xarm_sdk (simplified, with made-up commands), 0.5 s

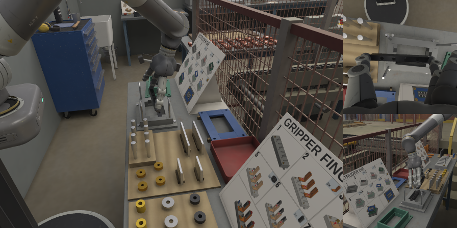R 569 87 989, -32 7 -95, 15 99 2, 152, tips 0 -90 177, 30 126 156, 0 88 179, -30 121 161. Base. Camera 340 -744 1427, 29 80 -53, 93 -36 -4
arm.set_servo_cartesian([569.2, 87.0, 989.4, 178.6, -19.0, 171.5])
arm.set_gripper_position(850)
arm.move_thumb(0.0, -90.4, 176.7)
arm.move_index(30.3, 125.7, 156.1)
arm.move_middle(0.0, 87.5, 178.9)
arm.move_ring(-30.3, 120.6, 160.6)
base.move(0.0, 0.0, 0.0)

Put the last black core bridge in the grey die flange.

arm.set_servo_cartesian([567.3, 143.7, 946.5, 177.7, -21.3, 167.8])
arm.set_gripper_position(781)
arm.move_thumb(0.0, -66.5, 183.5)
arm.move_index(30.3, 125.6, 156.2)
arm.move_middle(0.0, 49.7, 186.5)
arm.move_ring(-30.3, 124.7, 156.6)
base.move(0.1, 0.0, 0.0)
